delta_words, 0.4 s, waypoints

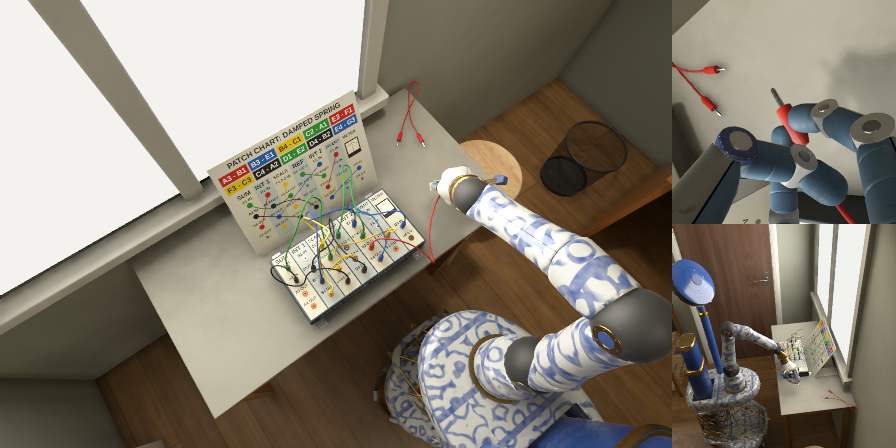R 293 889 472, 11 82 57, -33 57 -75, 21, tips 0 28 102, 6 9 144, -15 8 146. Base. Camera 995, 1 93 37, 100 -1 0

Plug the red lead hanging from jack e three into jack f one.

R left 28 up 108 near 11 tipnear 21 cw 9 tipleft 23 open 1t500500500i477496484m524497488 B500500500
